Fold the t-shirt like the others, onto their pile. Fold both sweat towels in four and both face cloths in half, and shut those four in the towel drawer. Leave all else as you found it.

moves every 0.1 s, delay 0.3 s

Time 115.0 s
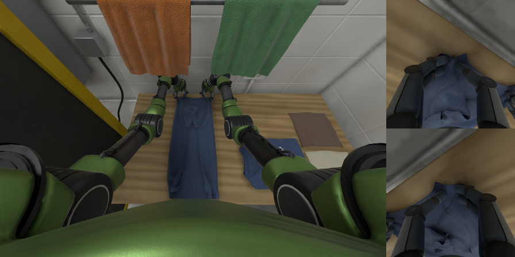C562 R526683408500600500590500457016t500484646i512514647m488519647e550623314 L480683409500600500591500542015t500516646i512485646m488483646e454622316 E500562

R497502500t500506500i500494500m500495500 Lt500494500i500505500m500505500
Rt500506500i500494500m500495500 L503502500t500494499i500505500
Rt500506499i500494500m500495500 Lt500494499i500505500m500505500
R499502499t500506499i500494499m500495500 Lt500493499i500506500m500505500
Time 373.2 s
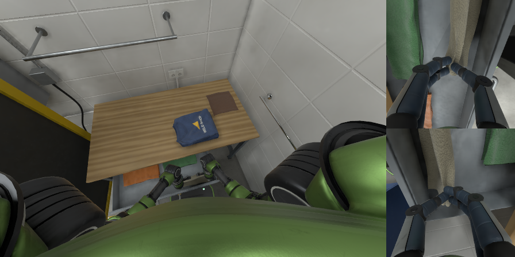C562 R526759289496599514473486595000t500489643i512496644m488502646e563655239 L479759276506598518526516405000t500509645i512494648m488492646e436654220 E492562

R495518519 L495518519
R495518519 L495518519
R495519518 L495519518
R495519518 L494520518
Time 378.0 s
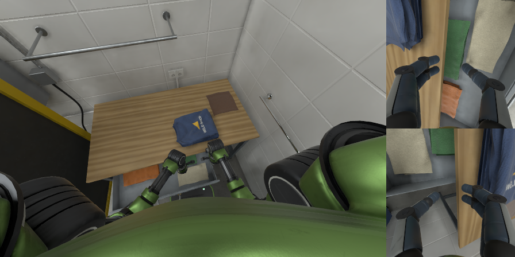C562 R532728315488592537474461588042t500470645i512529646m488529647e562653230 L485728302498591541526540412042t500530646i512471647m488471647e436655222 E492562

R520474550509499502500 L520474545509499503500
R520477553509499502500 L520477548509499503500
R519481553509499502500 L519481547509499502500
R514486540 L514487535507499502500
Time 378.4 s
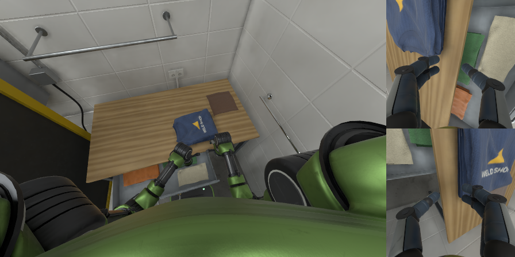C562 R539717330484587547474451583042t500470645i512529646m488529647e557655235 L492717317495586551526551418042t500530646i512471647m488471647e442656233 E492562

L508492520504499501500
hold
hold
hold
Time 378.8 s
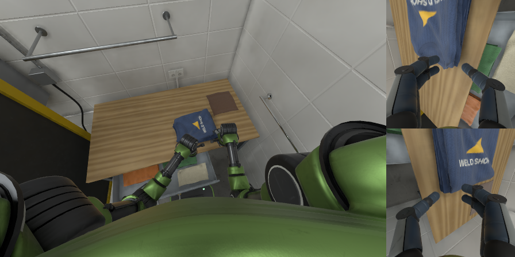C562 R544711345482583553474444579042t500470645i512529646m488529647e554656244 L497711330492581558525558423042t500530646i512471647m488471647e448656240 E492562

hold
hold
hold
B504499500
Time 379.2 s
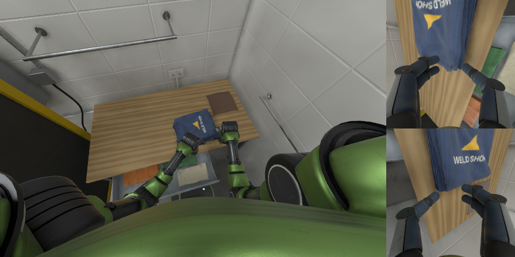C562 R545711347482582554474443578042t500470645i512529646m488529647e554656244 L498711331491580559525559423042t500530646i512471647m488471647e448656241 E492562

B514496499
B528493499
B539490498
B544489498
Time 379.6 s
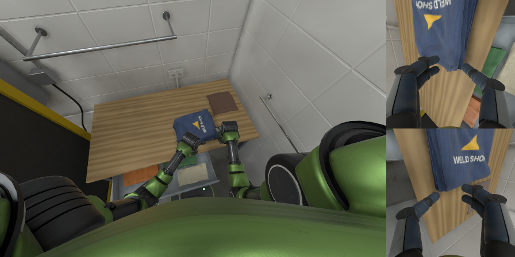C562 R545711347482582554474443578042t500470645i512529646m488529647e554656245 L498711332491580559525559423042t500530646i512471647m488471647e448656242 E492562

B543489498
B534492499
B520495499
B507496499
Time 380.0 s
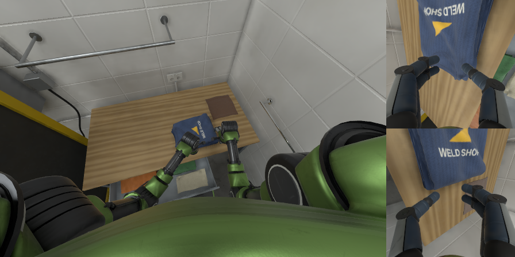C562 R545711347482582554474443578042t500470645i512529646m488529647e555656247 L498711332492580559525559423042t500530646i512471647m488471647e449656244 E492562

B503490499
B505480498
B509468496
B514457495
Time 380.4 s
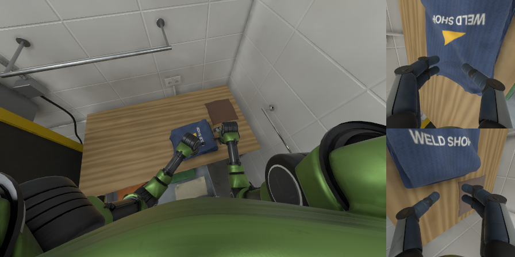C563 R545711345482582554474443578042t500470645i512529646m488529647e556656241 L498711329491580559525559423042t500530646i512471647m488471647e449656238 E492562

B518448494
B519443494
B519441494
B519441494
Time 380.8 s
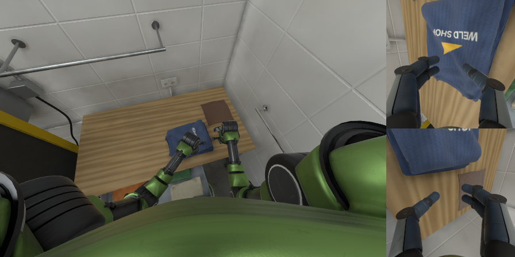C562 R547710348483582554474443578042t500470645i512529646m488529647e557656247 L499710333492580560526559424042t500530646i512471647m488471647e451656244 E492562

B518443493
B516448494
B514455495
B511464496
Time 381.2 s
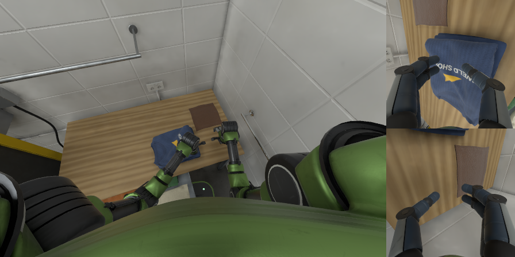C562 R544711346482582554474443578042t500470645i512529646m488529647e554656243 L497711331491580559525559423042t500530646i512471647m488471647e448656240 E492562

B508474497
B505486498
hold
hold
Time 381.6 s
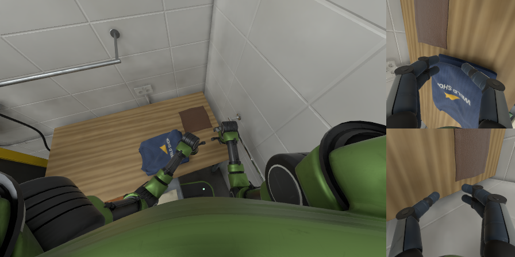C562 R544711346482582554475443578042t500470645i512529646m488529647e554656243 L497711331491580559525559423042t500530646i512471647m488471647e447656240 E492562

hold
hold
hold
hold
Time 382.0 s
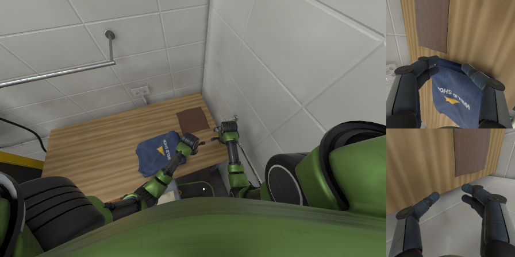C562 R545711347482582554474443578042t500470645i512529646m488529647e555656244 L497711331492580559525559423042t500530646i512471647m488471647e448656241 E492562

hold
hold
hold
hold
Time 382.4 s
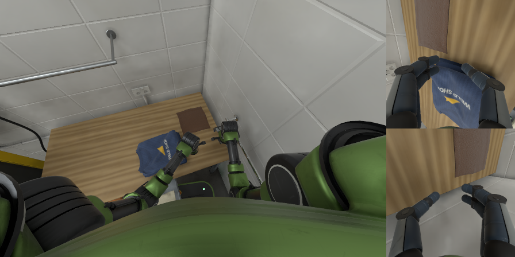C562 R545711347482582554474443578042t500470645i512529646m488529647e554656244 L498711331491580559525559423042t500530646i512471647m488471647e448656241 E492562

hold
hold
hold
R496504513501500500500 L496504513501500501500
